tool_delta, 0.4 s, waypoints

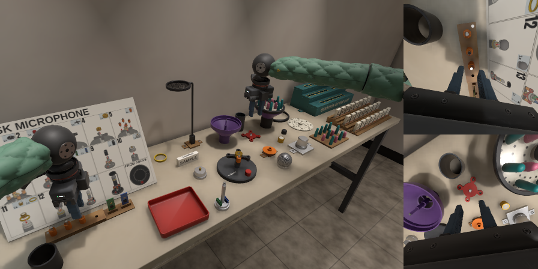R 250 463 918, 0 100 0, 93 0 37, 33. L -314 518 428, 0 100 0, -24 0 97, 29. Camera 587, 2 54 84, 100 -4 0

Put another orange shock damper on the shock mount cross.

R500500500 L499502538500500499500
